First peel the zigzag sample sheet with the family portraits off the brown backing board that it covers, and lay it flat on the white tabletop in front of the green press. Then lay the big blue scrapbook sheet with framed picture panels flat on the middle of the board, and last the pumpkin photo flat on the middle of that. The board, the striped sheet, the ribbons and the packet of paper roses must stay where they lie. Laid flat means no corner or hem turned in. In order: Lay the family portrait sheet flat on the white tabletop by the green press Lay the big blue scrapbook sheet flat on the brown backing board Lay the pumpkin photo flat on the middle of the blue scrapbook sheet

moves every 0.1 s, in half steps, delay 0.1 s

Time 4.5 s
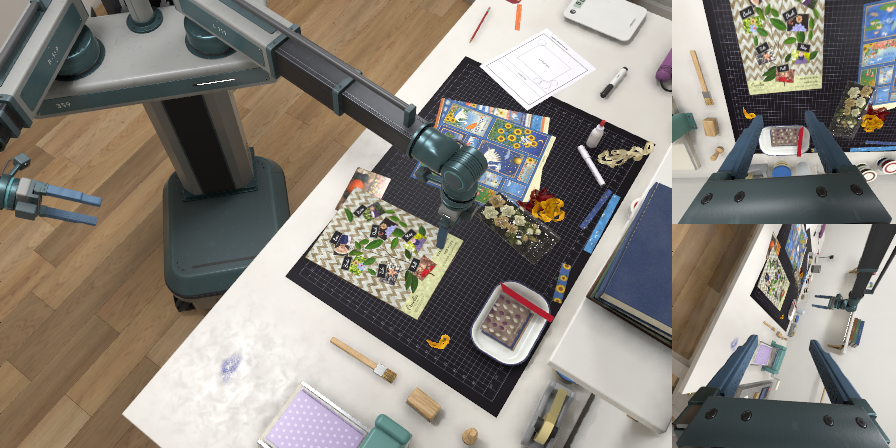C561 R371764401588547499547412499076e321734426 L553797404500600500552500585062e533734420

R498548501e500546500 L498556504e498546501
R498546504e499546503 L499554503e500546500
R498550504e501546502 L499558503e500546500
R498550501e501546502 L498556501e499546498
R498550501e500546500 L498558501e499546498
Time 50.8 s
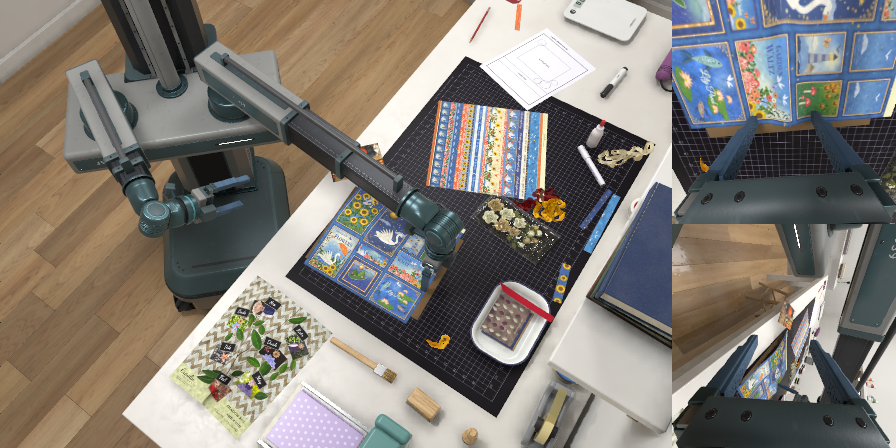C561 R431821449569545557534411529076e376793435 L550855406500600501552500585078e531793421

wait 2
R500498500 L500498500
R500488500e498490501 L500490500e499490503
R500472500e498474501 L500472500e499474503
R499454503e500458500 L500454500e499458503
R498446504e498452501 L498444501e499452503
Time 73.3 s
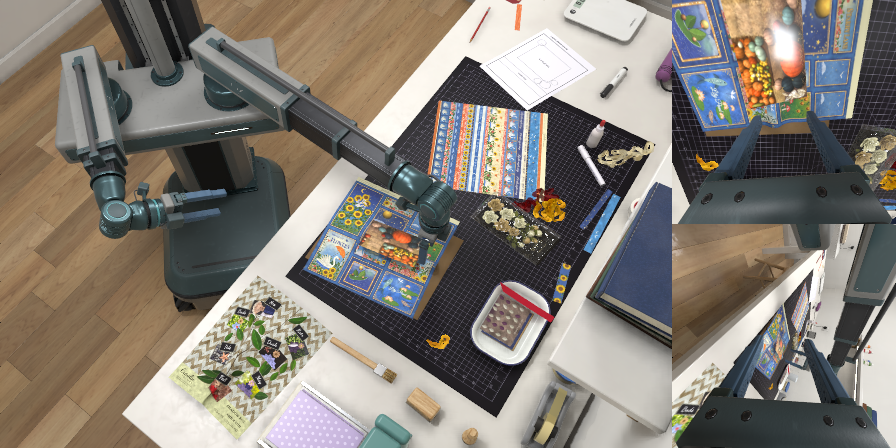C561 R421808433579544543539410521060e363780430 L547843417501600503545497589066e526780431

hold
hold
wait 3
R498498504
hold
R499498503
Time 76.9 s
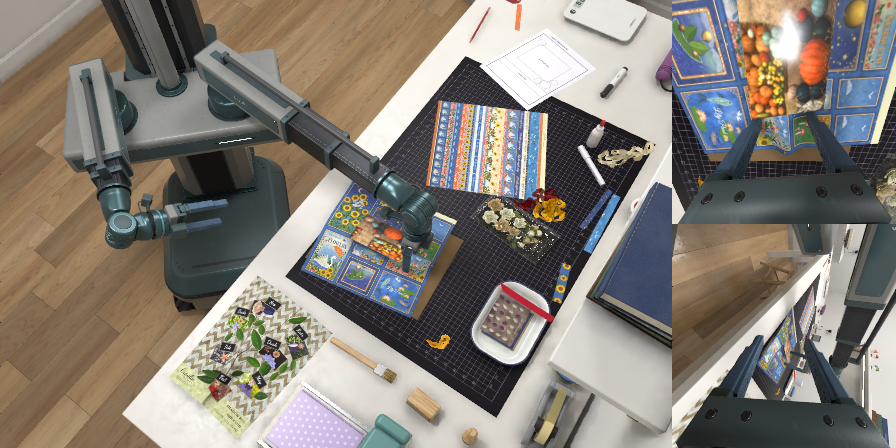C561 R420820433578545544539411522060e363791429 L537854417500600500544500590066e518791433

hold
L498498501
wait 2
L501498497
L504498495
L506498491497500499500
L507498488
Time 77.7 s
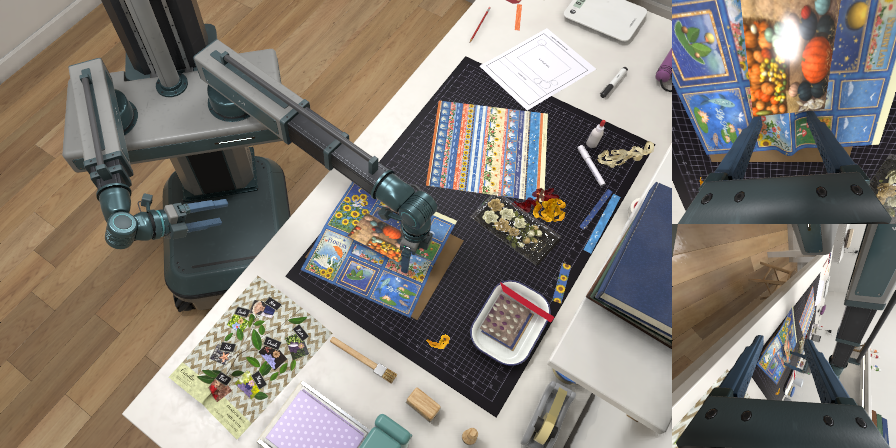C561 R420820433578545544539411522060e363791429 L537854417500600501544500590066e517791433

L507496488
L507498488
L506496491
L506496494
hold
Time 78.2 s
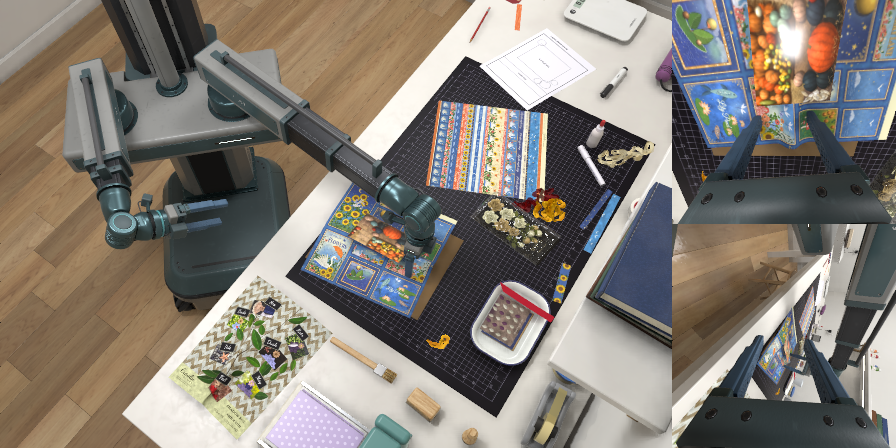C561 R420820433578545544539411522060e363791429 L539854414500600499544501590066e520791430

hold
hold
R498492501 L498492501
R498480501e501482497 L498480501e500482500
R498466501e502468499 L498464501e500468500
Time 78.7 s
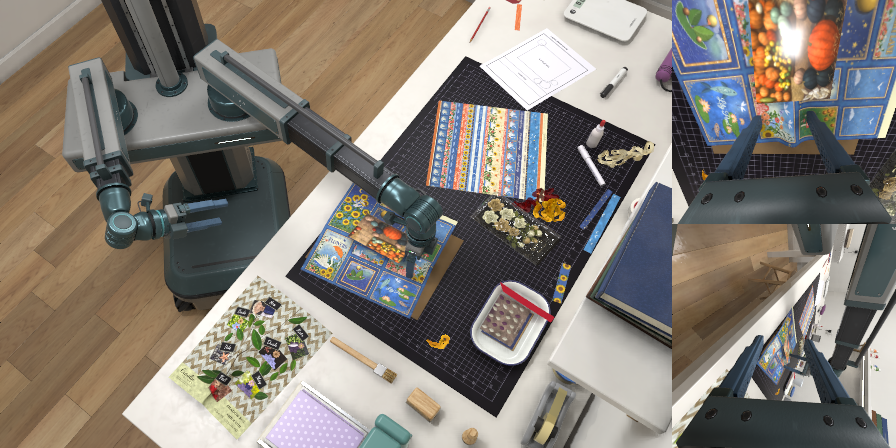C561 R420819433578545544539411522060e363791429 L540854413500600499544501590066e520791430

R498460501e502462499 L498458501e500462500
R498464501e500468500 L498464501e500468500
L498480501
hold
hold
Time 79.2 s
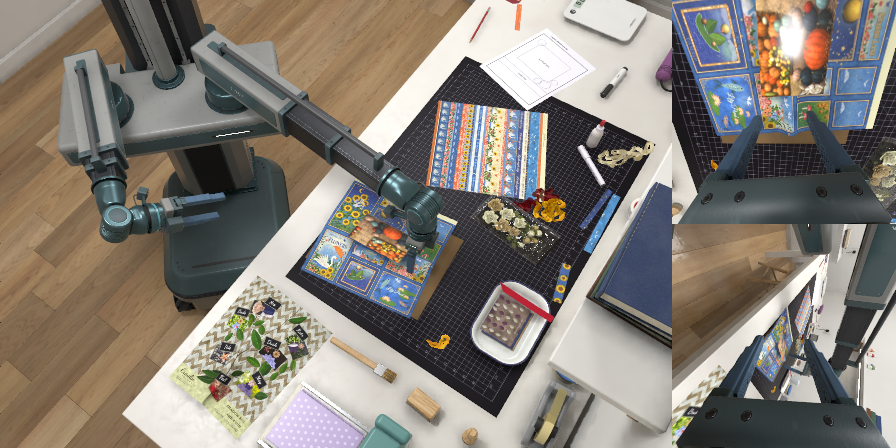C561 R420812433578545544539411522060e363784429 L540846413500600499544501590066e520784430

hold
hold
L501496519500500500460
L501496538500500500460
L505496557500500500460
L504496567
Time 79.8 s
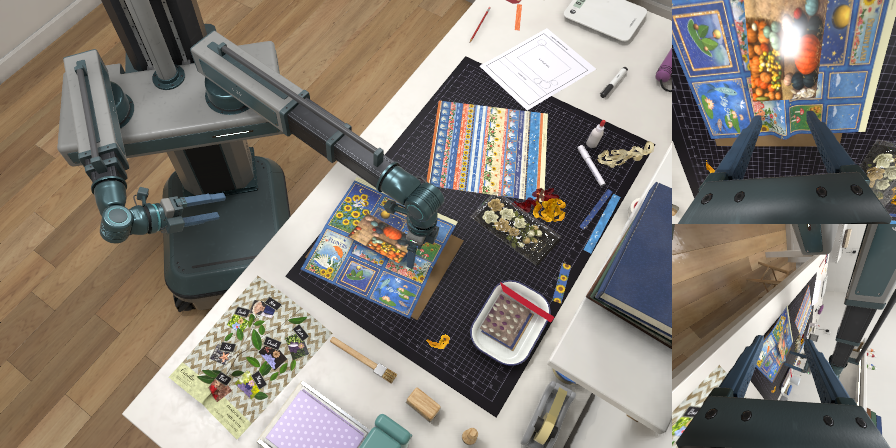C561 R420812433578545544539411522060e363784429 L540847418500600499544501590066e520784433

L499496573500500500460
L493496572500500500473
L481496568
L470498566
L459496561
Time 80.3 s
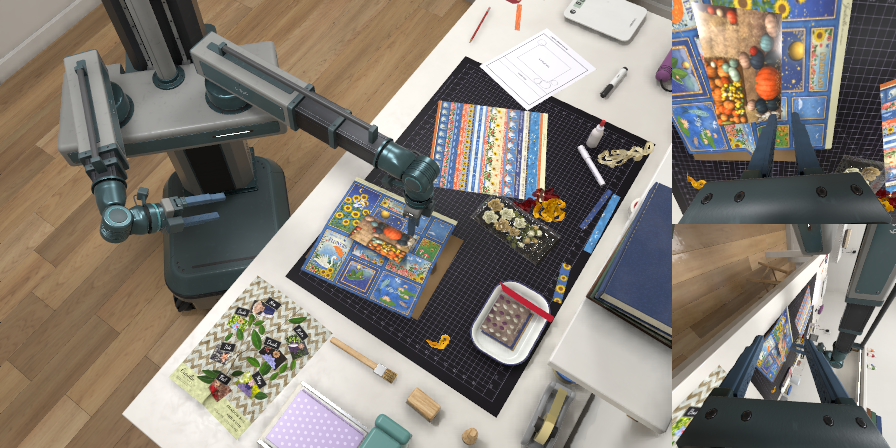C561 R420812433578545544539411522060e363784429 L538847436500600499544501590020e518784449

L457498555
L461498543
L474498529
L487498516
hold
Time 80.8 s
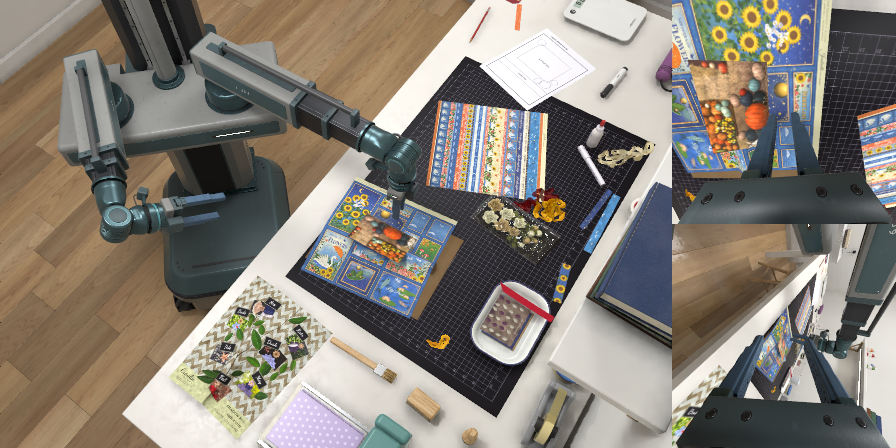C561 R420812433578545544539411522060e363784429 L529847447500600499544501590020e508784461

hold
hold
R498502501 L498502501
R498516501e500518500 L498516501e501518497
R498530501e500532500 L498530501e501532497
R498538501e500540500 L498536501e501540497
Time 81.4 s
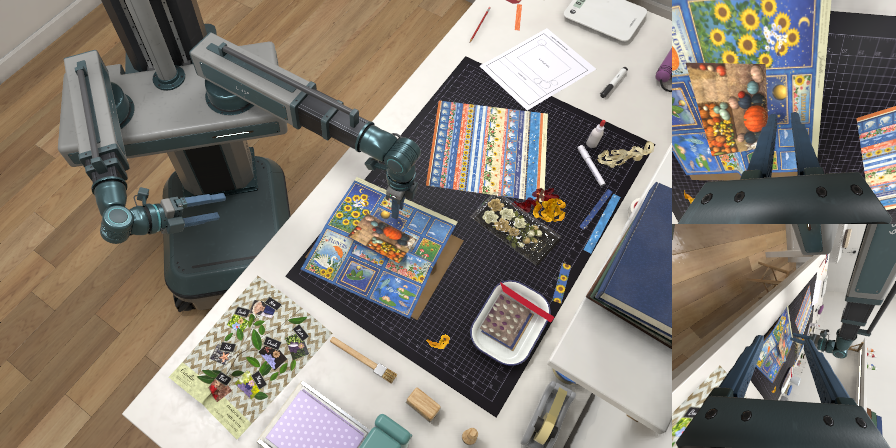C561 R420814433578545544539411522060e363785429 L529848448500600499544501590020e508785461

R498530501e500532500 L498530501e501532497
R498514501
L500500500
hold
hold
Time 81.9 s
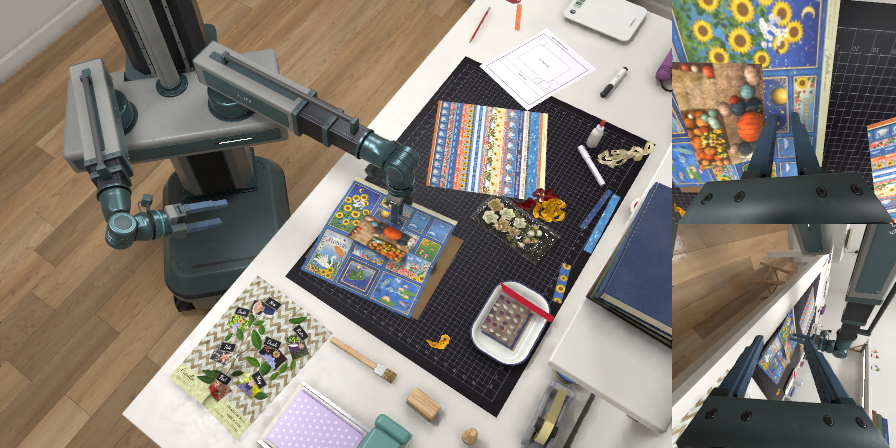C561 R420820433578545544539411522060e363791429 L529854447500600499544501590020e508791461

L498498501
hold
L496498498
L496498493
L496498491502500499500
L497498488
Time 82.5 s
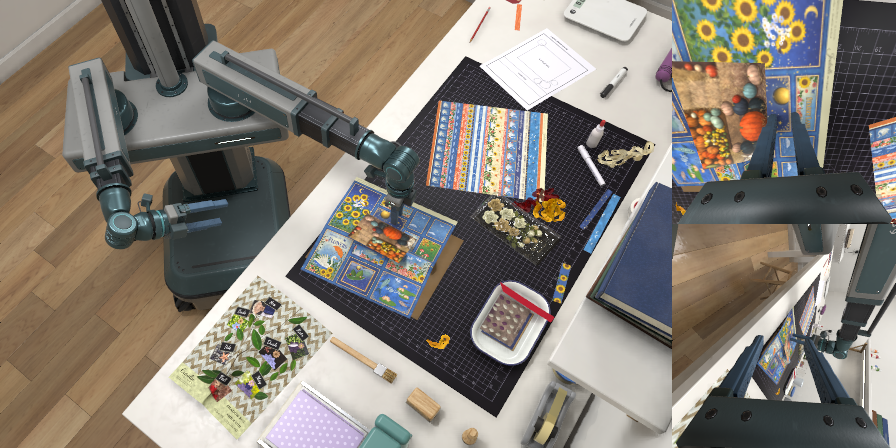C561 R420820433578545544539411522060e363791429 L529854446500600500544500590020e507791461

L496498486
L496498486
L494498487
L494498487
L495498489
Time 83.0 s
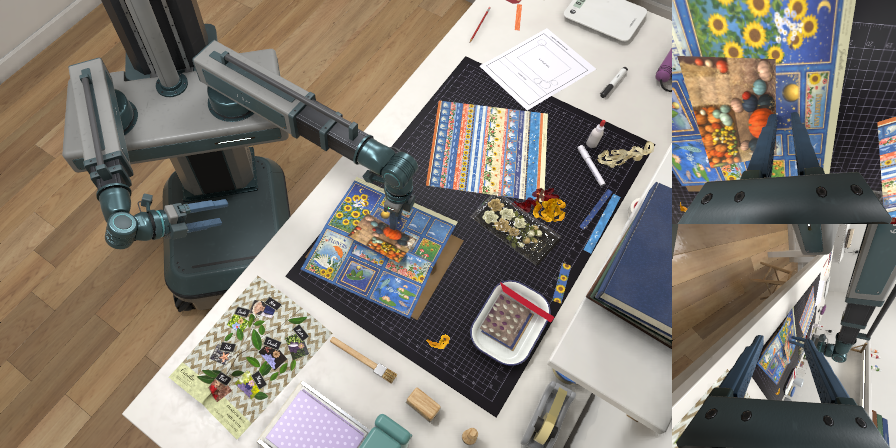C561 R420820433578545544539411522060e363791429 L528854443500600500544500590020e507791457

L497498492
hold
hold
hold
L505498497
L513498494
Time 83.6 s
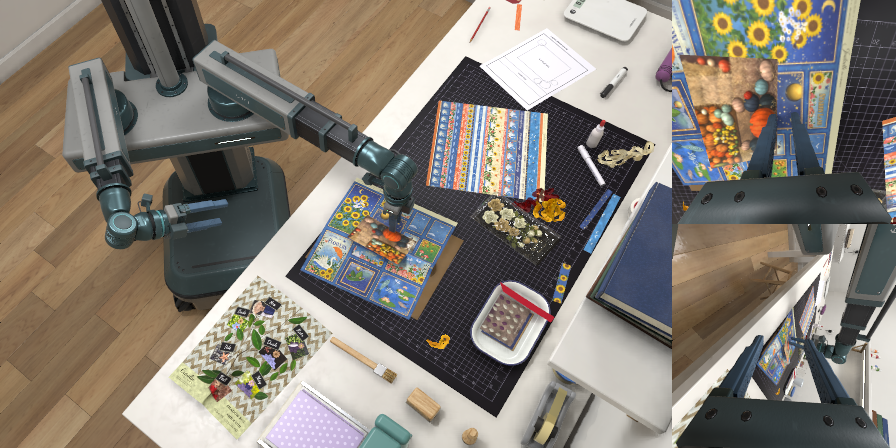C561 R420820433578545544539411522060e363791429 L527854441500600500544500590020e507791456

L521498491
L526498492
L529498497
L531498503
L530498502
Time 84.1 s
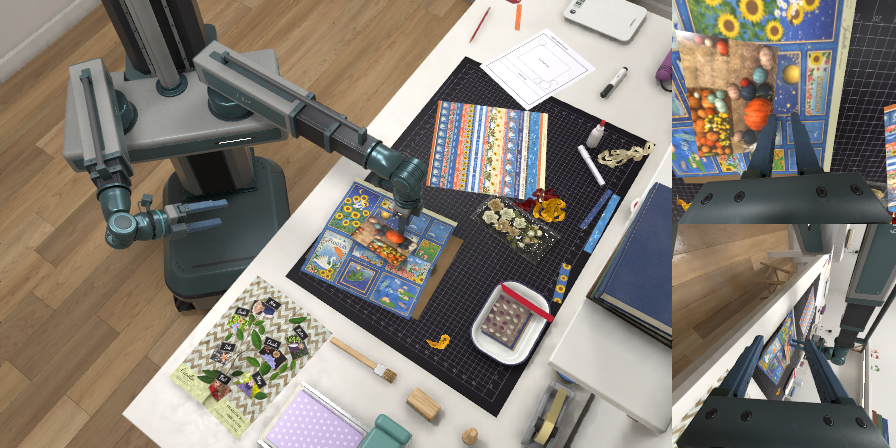C561 R420820433578545544539411522060e363791429 L534854440500600500544500590020e512791454

L528498495
L527498489
L525496488
L519496489
L514498493
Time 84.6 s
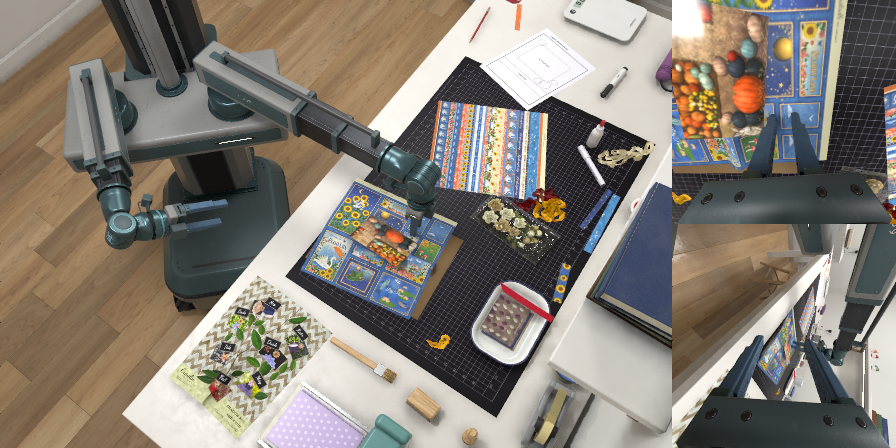C561 R420820433578545544539411522060e363791429 L541854438500600500544500590020e519791451

hold
hold
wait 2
R498500501
R498502501 L498500501
L498500501
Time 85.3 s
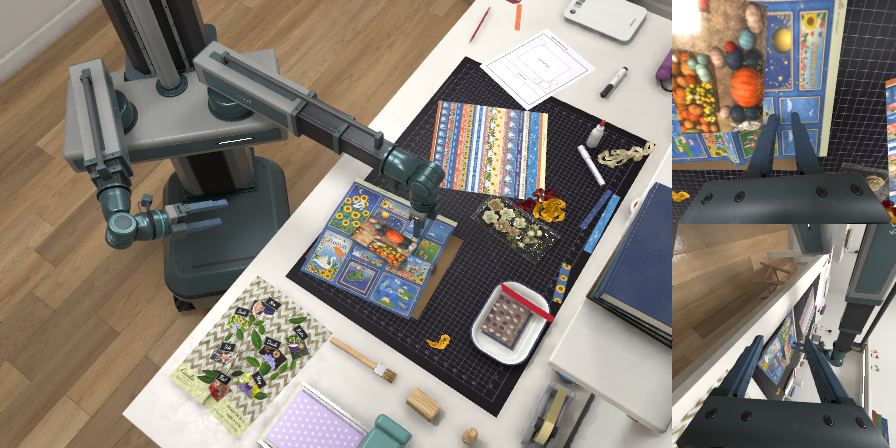C561 R420820433578545544539411522060e363791429 L543854437500600500544500590020e521791450

hold
hold
L493498504
L489498509
L483498514
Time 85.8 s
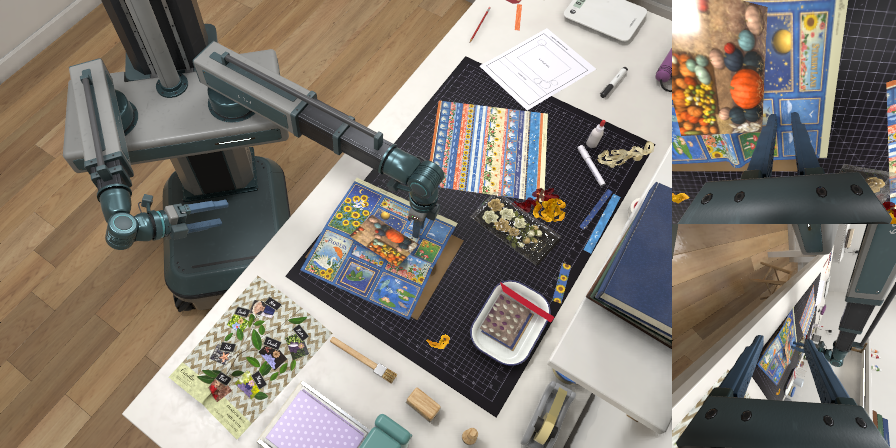C561 R420820433578545544539411522060e363792429 L542855437500600500544500590020e521792451

L481496518
L477496520
L477496520
L476496518
L478496517
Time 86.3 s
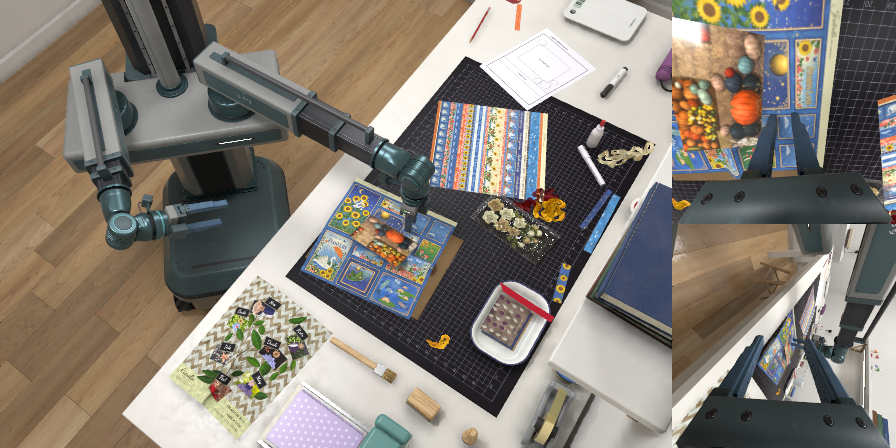C561 R420820433578545544539411522060e363792429 L537855442500600500544500590020e516792455

L477496516
L476496514
L474496505
L477496494
L480496485
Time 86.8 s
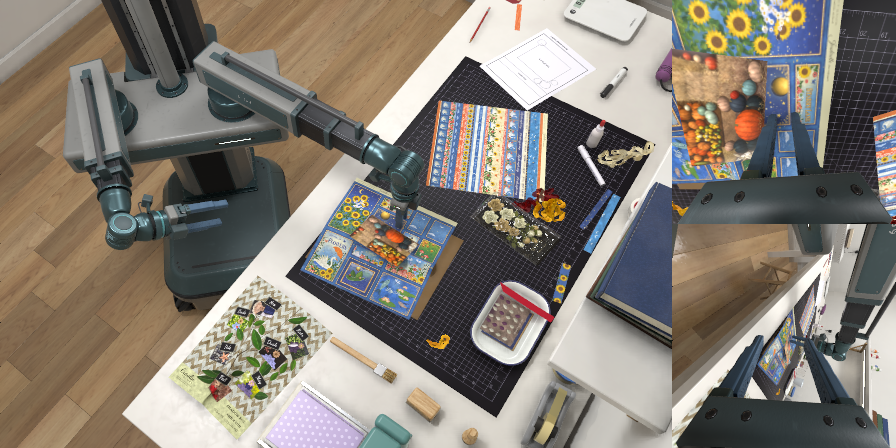C561 R420820433578545544539411522060e363792429 L531855444500600500544500590020e510792458

L484496480
L489496483
L492496488
L494496494
hold
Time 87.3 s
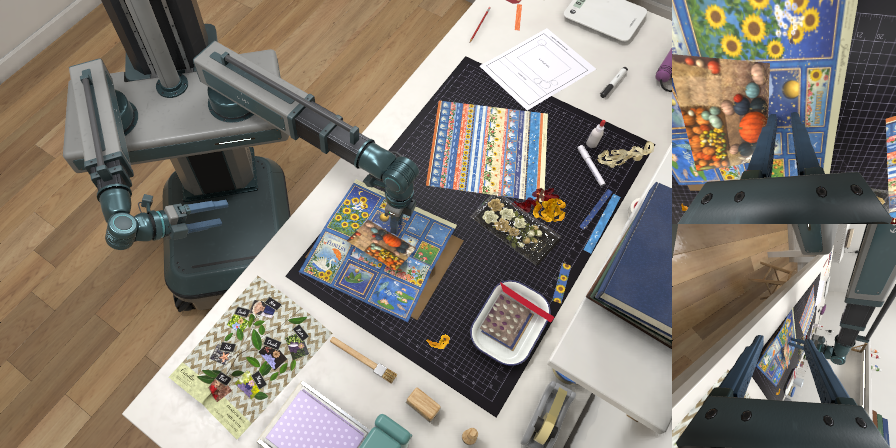C561 R420820433578545544539411522060e363792429 L528855440500600500544500590020e507792455

hold
hold
L497496495
L494496492
L496496493
hold
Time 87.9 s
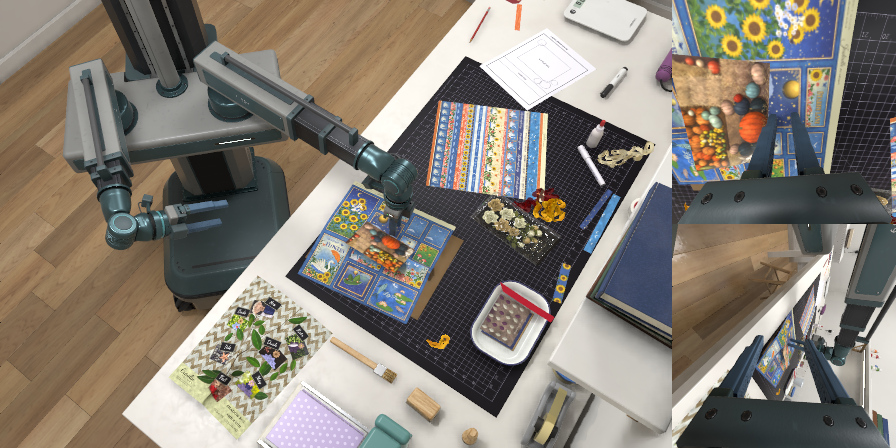C561 R420820433578545544539411522060e363792429 L527855439500600500544500590020e507792454

L501496504
L502496511
L503496512
L505496511
hold
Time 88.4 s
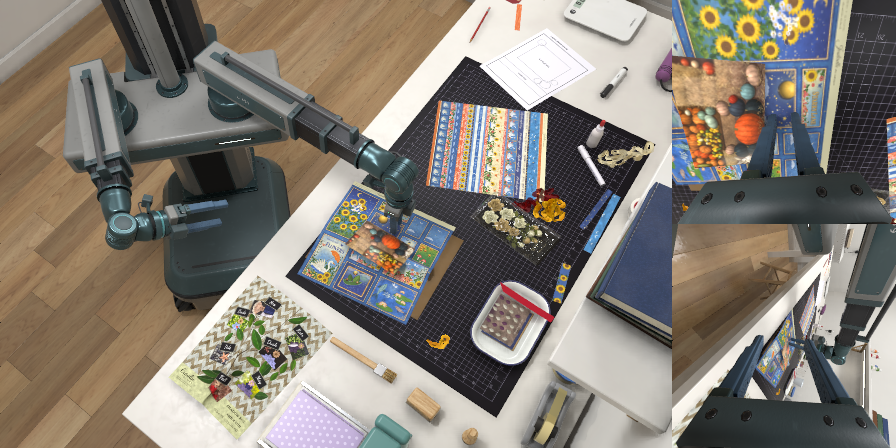C561 R420820433578545544539411522060e363792429 L528855440500600500544500590020e507792455

hold
hold
hold
R498494501 L498494501
R498484501e500486500 L498482501e501486502
R498468501e500470500 L498466501e501470502
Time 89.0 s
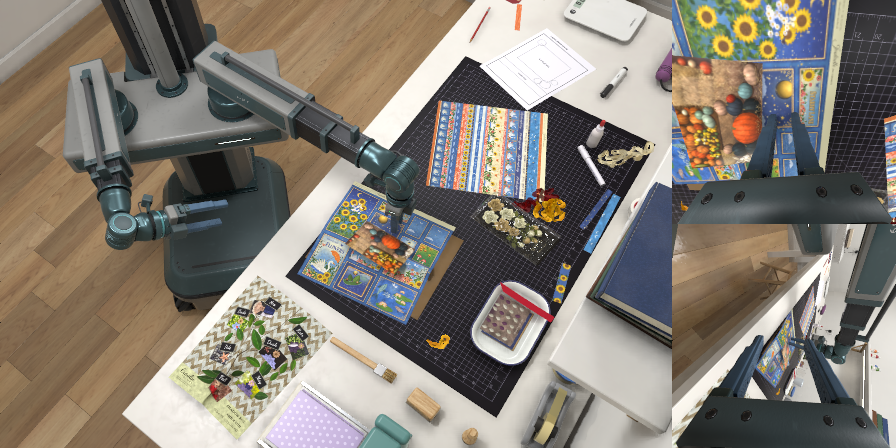C561 R420820433578545544539411522060e363792429 L529854441500600500544500590020e508792455

R499452503e500458500 L498452501e501458502
R499442503e499454498 L498442501e501454502
R498438501e498454497 L498436501e501454502
R498440501e498454497 L498436501e501454502
R498446501e499454498 L498438501e501454502
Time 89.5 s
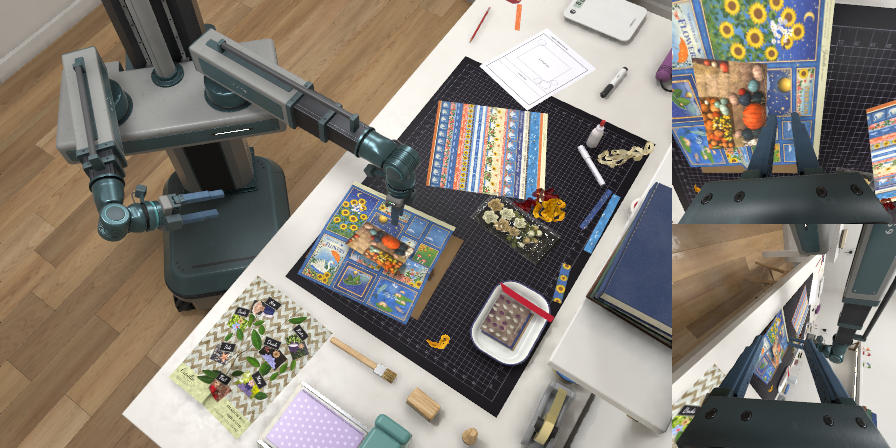C561 R420807433579543544538410521060e363781429 L529843441500600500544500590020e508781455

R498446501e499454498 L498438501e501454502
R498448501e499454498 L498438501e501454502
R498448501e500454500 L498440501e501454502
R498456501e503454501 L498446501e501454502
R498470501e503464501 L498462501e501464502
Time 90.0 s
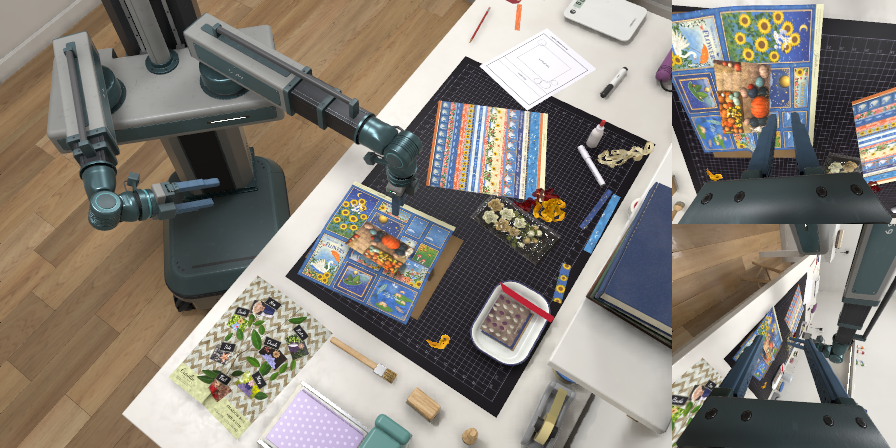C561 R420795433578544544538410521060e363769429 L528830441500600500544500590020e508769455

hold
hold
hold
hold
L498496501500500500540
L498496501500500500540
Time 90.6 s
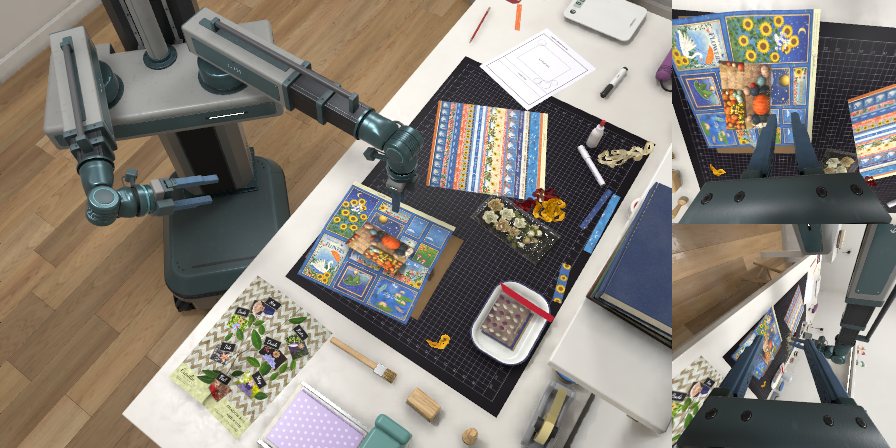C561 R420793433578545544539411522060e363764429 L528827441500600500544500590020e508764455

L498496501500500500540
L498496501500500500540
L498496501500500500531
hold
hold
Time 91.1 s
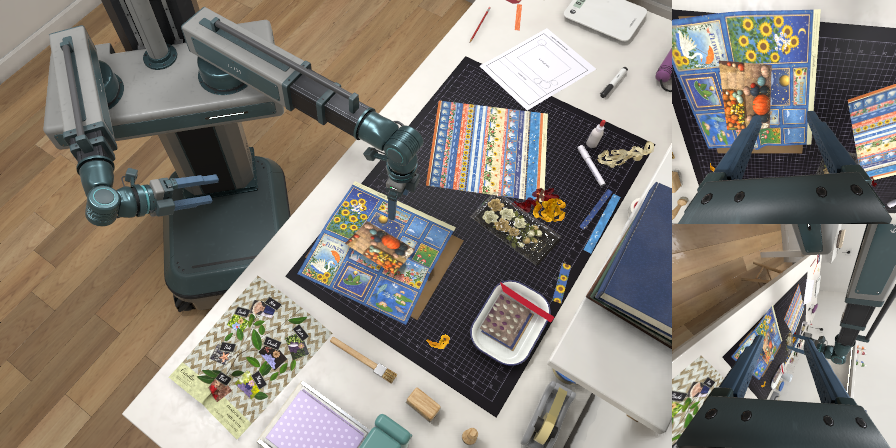C561 R420793433578545544539411522060e363764429 L528827441500600500544500590068e508764455

hold
hold
hold
hold
hold
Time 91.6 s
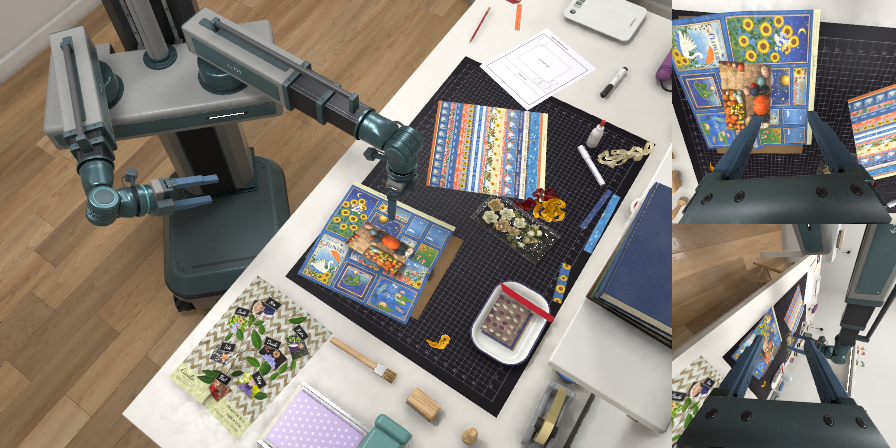C561 R420793433578545544539411522060e363764429 L528827441500600500544500590070e508764455

hold
hold
hold
hold
hold
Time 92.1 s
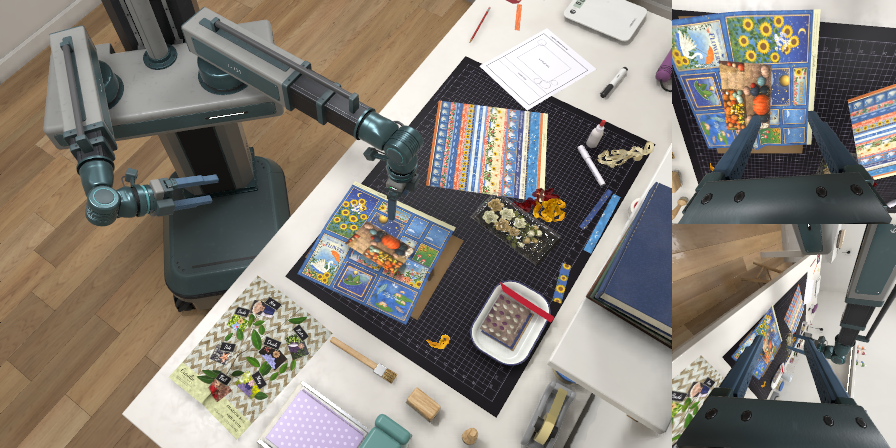C561 R420793433578545544539411522060e363764429 L528827441500600500544500590070e508764455

done
